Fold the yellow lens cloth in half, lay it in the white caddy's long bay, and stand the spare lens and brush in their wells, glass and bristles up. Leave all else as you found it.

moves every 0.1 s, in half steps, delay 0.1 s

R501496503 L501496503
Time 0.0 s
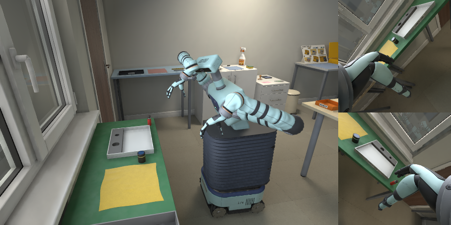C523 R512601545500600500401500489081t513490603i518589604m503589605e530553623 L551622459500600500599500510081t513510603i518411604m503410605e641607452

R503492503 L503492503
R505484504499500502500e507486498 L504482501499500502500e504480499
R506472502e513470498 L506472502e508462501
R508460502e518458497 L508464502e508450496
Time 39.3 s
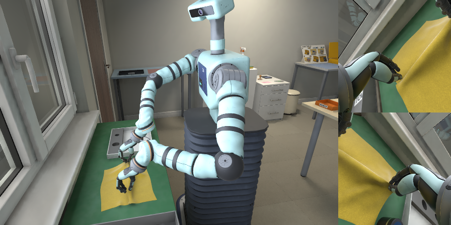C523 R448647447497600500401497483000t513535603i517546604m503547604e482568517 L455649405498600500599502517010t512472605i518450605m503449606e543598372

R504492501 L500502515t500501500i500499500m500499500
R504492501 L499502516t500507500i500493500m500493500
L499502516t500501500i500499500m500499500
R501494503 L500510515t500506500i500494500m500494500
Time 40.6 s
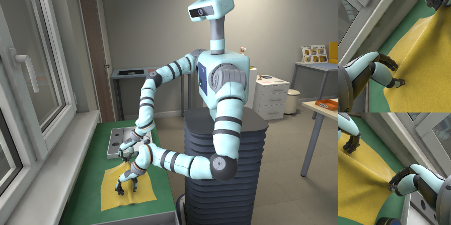C523 R448645447497600500401497483000t513535603i517546604m503547604e482566516 L455657410500600500599500517035t512485605i518437606m503436606e542602376

Lt500497500i500502500
Lt500494499i500505499m500503499
Lt500499500i500502500m500501500
Lt500495499i500504499m500503499
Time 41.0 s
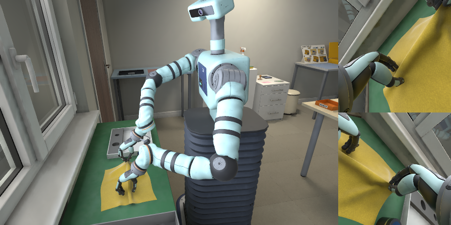C523 R448645447497600500401497483000t513535603i517546604m503547604e482566516 L455657409500600500599500517027t513480604i518441605m503439605e542602376

R501496503 Lt500500501i500501500m500501500
Lt500499500
Lt500495499i500503500m500501500
Lt500500499i500499500
Lt500496499i500502500
Lt500501501m500501501
L500496500t500499501i500503500m500504500
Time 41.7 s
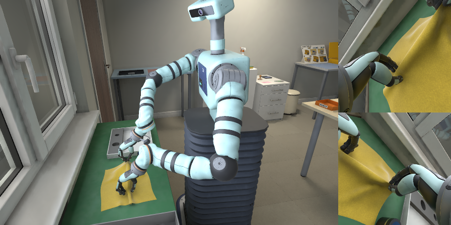C523 R448645447497600500401497483000t513535603i517546604m503547604e482566516 L455657409500600500599500517019t513475604i518445605m504442605e542602376

L501496498t500498501i500504500
L502496492t500497500i500504500m500505500
L504498487t500499500i500499500m500501500
L506498481t500495499i500502500m500502500
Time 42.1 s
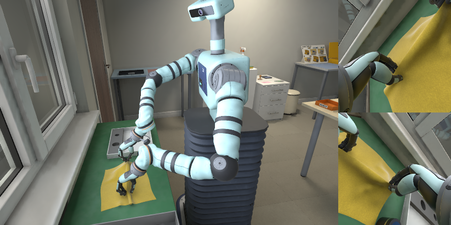C523 R448645447497600500401497483000t513535603i517546604m503547604e482566516 L455657408500600500599500517013t513473604i518449605m504447605e542602376

L507496477t500499500i500501500m500502500
L507496477t500497499m500501499
L505496477t500493498i499505499m500503499
L504496480t500499500i500501500m500501500
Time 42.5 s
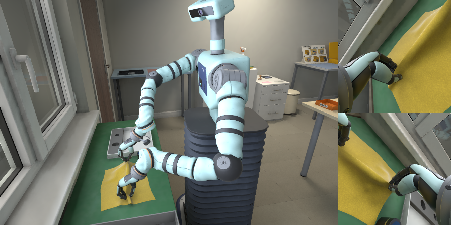C523 R448645447497600500401497483000t513535603i517546604m503547604e482566516 L456657403500600500599500517009t513471604i518449605m504448605e544599373

L505496485t500496499i500503499m500502500
L503496490t501493498i500505498m500503499
Lt501490497i499507498m500504499
hold
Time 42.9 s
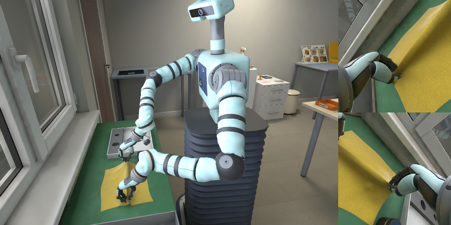C523 R448645447497600500401497483000t513535603i517546604m503547604e482566516 L456657399500600500599500517000t513465603i518453604m504451604e545598371

hold
Lt501492497i500506498m500502499
Lt501491497
hold
Lm500502500
Li500507498
Lm500503499
Lt501490496
Li499507497
hold
L502496501
L502490501
Re501492490 L502480501
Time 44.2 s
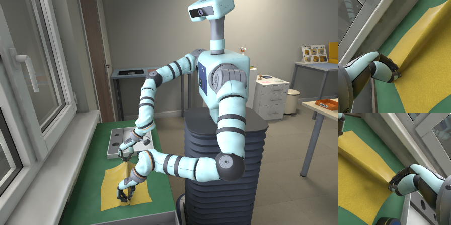C523 R448645447497600500401497483000t513535603i517546604m503547604e482566516 L456657399500600500599500517000t513465603i518453605m503453604e545598371

R501494503 L502472501
R504492501 L502466501
R504492501 L502458501
R501492503 L501456498e493476483
